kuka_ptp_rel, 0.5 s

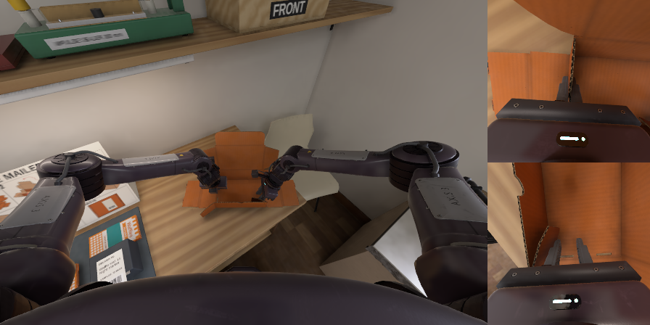R joints 77 31 -113 85 -44 7 53, 471 -71 22, -4 36 -93, 100 1 -4, 30. L joints 71 31 -104 87 -53 -28 139, 521 126 17, 29 0 -96, 0 -100 0, 2. Torso joints 802. Base. Head 0 52. Camera 130 0 707, 62 0 -78, 0 -100 0

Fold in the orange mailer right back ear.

R: PTP_REL {A1 6.93, A2 13.98, A3 1.66, A4 9.72, A5 -1.10, A6 5.31, A7 -3.88}
R: GRIP(0.0)
L: PTP_REL {A1 -0.24, A2 -0.17, A3 -0.15, A4 -0.44, A5 0.43, A6 0.06, A7 -0.29}
L: GRIP(0.0)
SET_torso({t1 2.6})
